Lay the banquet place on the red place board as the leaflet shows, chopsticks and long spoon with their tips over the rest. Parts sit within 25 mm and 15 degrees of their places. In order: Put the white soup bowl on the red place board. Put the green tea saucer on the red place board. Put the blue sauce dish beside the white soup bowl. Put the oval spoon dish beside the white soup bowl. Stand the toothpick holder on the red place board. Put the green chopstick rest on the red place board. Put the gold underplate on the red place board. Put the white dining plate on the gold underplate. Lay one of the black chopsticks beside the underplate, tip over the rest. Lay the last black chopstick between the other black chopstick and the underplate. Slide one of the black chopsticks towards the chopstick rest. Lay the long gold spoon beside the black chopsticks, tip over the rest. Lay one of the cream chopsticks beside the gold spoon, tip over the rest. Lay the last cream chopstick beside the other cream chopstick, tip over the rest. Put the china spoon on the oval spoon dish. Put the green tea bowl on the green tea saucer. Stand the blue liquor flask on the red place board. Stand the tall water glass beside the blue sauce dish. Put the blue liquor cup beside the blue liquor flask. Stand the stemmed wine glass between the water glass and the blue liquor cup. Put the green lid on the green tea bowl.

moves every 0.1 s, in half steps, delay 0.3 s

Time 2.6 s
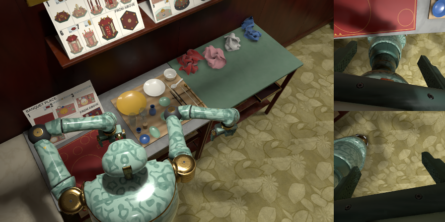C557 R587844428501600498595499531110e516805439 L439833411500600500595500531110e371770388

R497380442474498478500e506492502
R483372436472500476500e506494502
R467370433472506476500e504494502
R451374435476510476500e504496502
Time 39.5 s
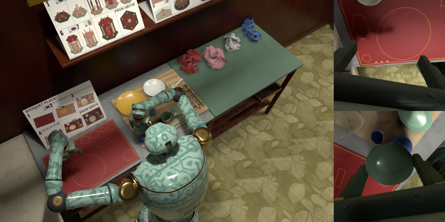C557 R469876453501600501598500478081e527839495 L377861401500600500596500530110e387824331

R459568423e447538453
R465572435
R475562452
R486548470498500500500
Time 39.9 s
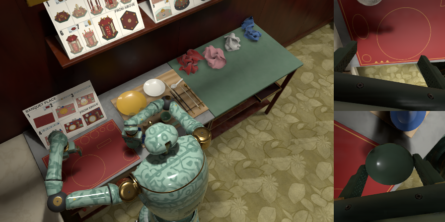C557 R459888435501600501598500478081e511848485 L377861401500600500596500530110e387824331

R494526488
R500508496
hold
hold
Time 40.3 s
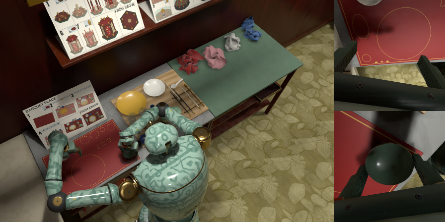C557 R455901426501600500598499478081e504855478 L377861401500600500596500530110e387824331

R500508502
R498518506500500502500
R500520506e506504506
R500518502e504500504
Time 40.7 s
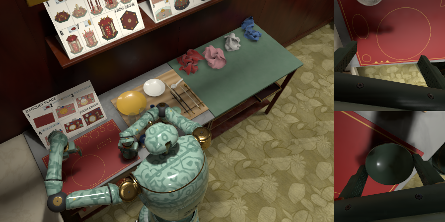C557 R455901426501600500598500478081e504856478 L377861401500600500596500530110e387824331

R500514500e502502502
R502512500
R502508502
R500502500500500500518
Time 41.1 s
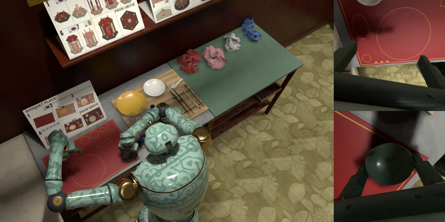C557 R454905427500600500598500478081e505857478 L377861401500600500596500530110e387824331

hold
hold
hold
hold
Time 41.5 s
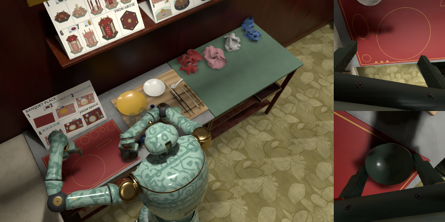C557 R454907427500600500598500478095e505858478 L377861401500600500596500530110e387824331

hold
R504472502
R510444508
R522422520
R537412531 L506498502500500500479
R551414543 L526500512500504500500
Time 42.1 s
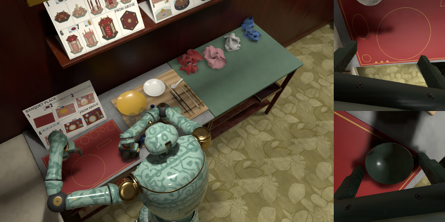C557 R455905427500600500598500478099e505856479 L377861401500600500596499530110e387824331

R559424551e555458543 L550504525500508500500
R567434559e567466545 L575506539500510500500
R573442563e577468545 L591508547500514500500
R575450567 L599508550500516500500
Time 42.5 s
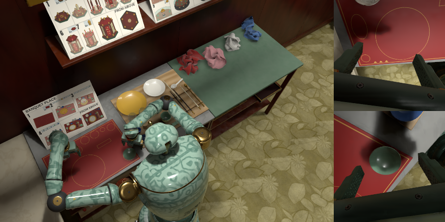C557 R462887434499600500598501478099e511844486 L379861402501600500596499528089e387823332

R577454567 L601508550500514500500
R579460569 L599508550500514498500
R581464571 L599510550500516498500e507470574
R581468571502500498500 L601512550500516498500
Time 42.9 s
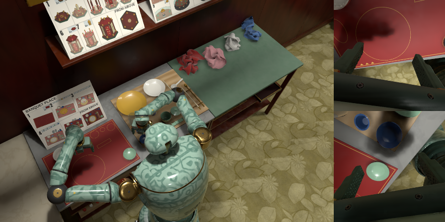C557 R477874447499600500598501478099e528838495 L397863411500600500598500519089e386820341

R583470571 L601512550502514500500
R581474573 L599514550502514500500
R583474573 L599516550502516498500
R583476573 L599520552502516498500
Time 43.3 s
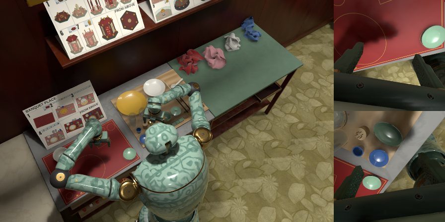C557 R494866462499600500598501478099e552832501 L419866422500600499600500508089e388813357

R583478575 L597524550500514498500
R583480575 L597528550500514498500
R583480575502500498500 L595532548502514498500
R583482573 L593540547502514500500
